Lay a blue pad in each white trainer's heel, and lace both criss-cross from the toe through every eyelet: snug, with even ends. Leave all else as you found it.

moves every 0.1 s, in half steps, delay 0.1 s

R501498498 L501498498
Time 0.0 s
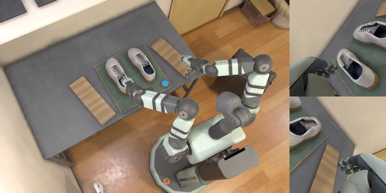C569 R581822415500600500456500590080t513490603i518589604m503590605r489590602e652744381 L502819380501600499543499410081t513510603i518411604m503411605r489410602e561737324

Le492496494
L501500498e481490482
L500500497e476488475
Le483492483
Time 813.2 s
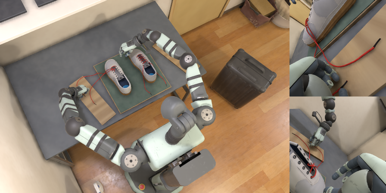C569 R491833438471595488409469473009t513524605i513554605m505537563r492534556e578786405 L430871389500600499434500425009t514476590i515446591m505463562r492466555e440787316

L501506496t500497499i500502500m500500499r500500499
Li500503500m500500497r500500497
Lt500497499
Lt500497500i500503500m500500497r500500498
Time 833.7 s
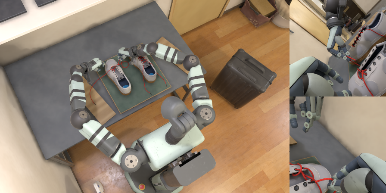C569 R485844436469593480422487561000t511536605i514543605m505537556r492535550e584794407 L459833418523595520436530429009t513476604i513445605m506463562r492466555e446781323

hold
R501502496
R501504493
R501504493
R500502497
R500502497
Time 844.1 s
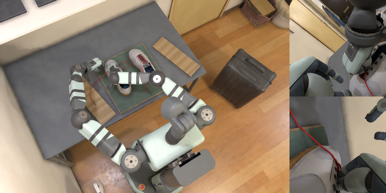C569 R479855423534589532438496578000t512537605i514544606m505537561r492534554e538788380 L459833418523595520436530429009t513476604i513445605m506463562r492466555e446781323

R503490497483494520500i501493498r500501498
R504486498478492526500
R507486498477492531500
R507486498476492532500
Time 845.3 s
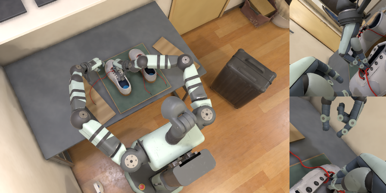C569 R478849421475597494428486568000t512537605i514544606m505537558r492535551e576789405 L459833418523595520436530429009t513476604i513445605m506463562r492466555e446781323

R498490496486498535500
R499490494490500531500m500500499r500500499
R499492494492500522500t501509497
R500494497497500513500
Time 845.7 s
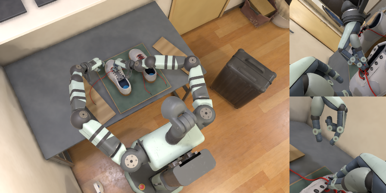C569 R477847420453587484432475569000t512537605i514544606m505537558r492535551e587797407 L459833418523595520436530429009t513476604i513445605m506463562r492466555e446781323

Rt501510497
R500498497499500502500m500500499
R501500498i501493497
hold
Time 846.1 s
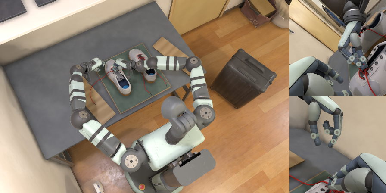C569 R477846420448583483433472569000t512537605i514544606m505537557r492535550e588799408 L459833418523595520436530429009t513476604i513445605m506463562r492466555e446781323

R501498498499500502500i501492497r500500499
R501492498496504505500
R501484498491508511500t502510497m500499499
R504478498483514517500i501491497
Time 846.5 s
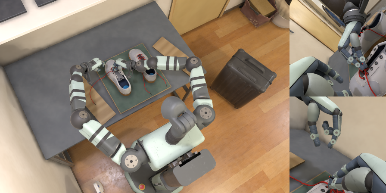C569 R476845420446582482434472570000t511538605i514545606m505538557r492535550e589799408 L459833418523595520436530429009t513476604i513445605m506463562r492466555e446781323

R503472500479518522500
R503468500478520523500m500500499
R503468500478520523500r500501499
R503464497477520525500
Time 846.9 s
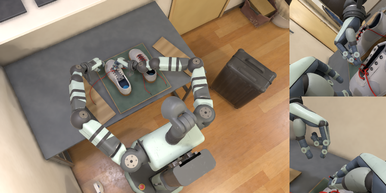C569 R476840420433571479447474581000t511538605i514545606m505538556r492535549e592802408 L459833418523595520436530429009t513476604i513445605m506463562r492466555e446781323

R503456497477520525500t502511497i501490497m500499499e511516499
R504446501475520524500e511514499
R506428502478518523500
R507408504482514519500m500500498
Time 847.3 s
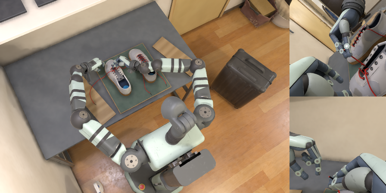C569 R476831420419555479463481591000t511537605i514544606m505538556r492536549e596805408 L459833418523595520436530429009t513476604i513445605m506463562r492466555e446781323

R510392503486512514500
R510384503488510511500
R510386503490510512500e496458502
R510388503490510512500e493460499
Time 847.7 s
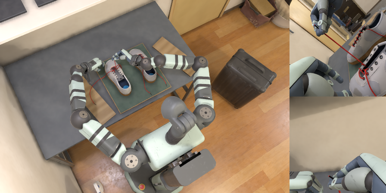C569 R478810421412543481474488596000t511537605i514544606m505538554r492536549e597797408 L459833418523595520436530429009t513476604i513445605m506463562r492466555e446781323

R510388503488510511500e490454497
R510388503488510511500e485448496
R510386503488510511500e485448493
R510390503488510511500e485448490
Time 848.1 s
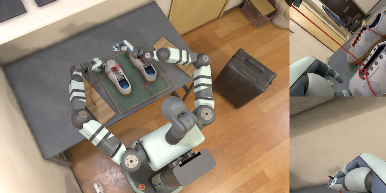C569 R479786423407533485482494598000t511537605i514544606m505538554r492536549e596788407 L459833418523595520436530429009t513476604i513445605m506463562r492466555e446781323

R510402503491510511500e485454490
R507422501495506506500e485462490
R504444498497502503500
R503460497
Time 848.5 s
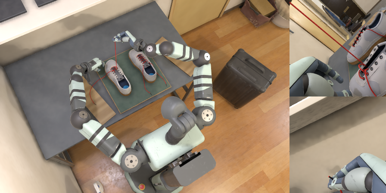C569 R481766424404526488488499599000t511537605i514544606m505538554r492536549e593778405 L459833418523595520436530429009t513476604i513445605m506463562r492466555e446781323

R501476498
R501488498
hold
hold
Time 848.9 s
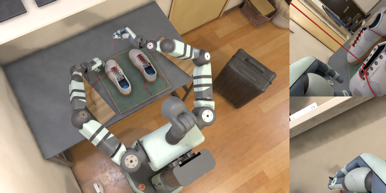C569 R481761424404526488488500599000t511538605i514544606m505538554r492536549e592775404 L459833418523595520436530429009t513476604i513445605m506463562r492466555e446781323

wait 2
R503494497 L499494494501498496500
R503492497 L499488492502494491500
L500480484501488483500
L500472482500484474500e474522468
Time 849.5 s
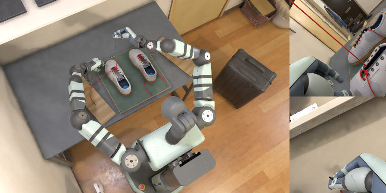C569 R481760424404526488488500599000t511538605i514544606m505538554r492536549e592774404 L459832418526594520438532428009t513476604i513445605m506463562r492466555e445782322

R501500498 L499468479503480468500e469528459
R501506498 L498466477503480468500
R501508498 L498466477501480467500
R504508498 L499466479502480466500
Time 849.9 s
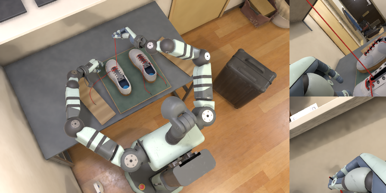C569 R481761424404526488488500599000t511538605i514544606m505538554r492536549e592774404 L459826414541587526456544422009t513476604i513445605m506463562r492466555e438785313

L501468477502480466500
L498466477503480468500
L499466479503480468500
L501466480501480467500
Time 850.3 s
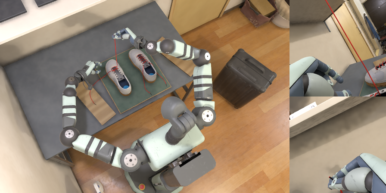C569 R481762424404525488488500599000t511538605i514544606m505538554r492536549e593775405 L458819410557575533479552417009t513476604i513445605m506463562r492466555e434790303

L502466481501480467500
L504464483502480466500
L506464484504480467500
L506466487503480468500
